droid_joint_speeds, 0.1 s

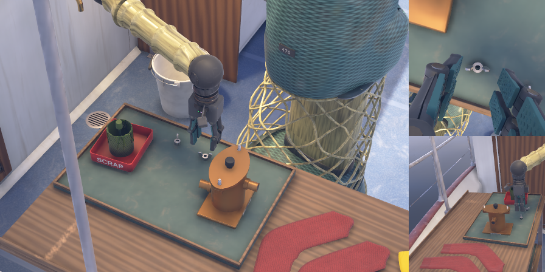R joints 102 26 88 108 102 89 -116, 648 58 941, 0 1 -100, 30 -95 -1, 45. Torso joints 516. Camera 1635 904 2259, -53 -46 -71, -66 75 1

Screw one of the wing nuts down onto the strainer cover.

[-0.15, 0.02, -0.01, 0.04, -0.13, -0.01, -0.74, 0.60, -0.013]
